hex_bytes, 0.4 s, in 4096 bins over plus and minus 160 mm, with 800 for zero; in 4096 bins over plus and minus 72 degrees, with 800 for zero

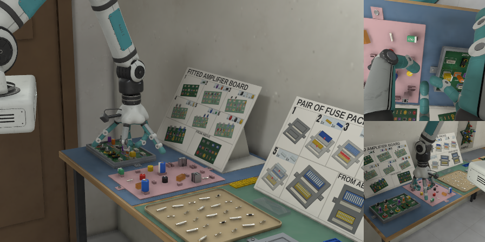R -154 579 1740, 0 100 0, 28 0 96, 26, tips 0 -27 133, 113 -37 129, 11 15 133, -10 15 133, -113 -37 129. Base. Camera 650, 0 27 96, 100 0 0

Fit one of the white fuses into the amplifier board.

7B9736805801803715E4D8008448048008008007E87DE8028097F4801800800800800800800
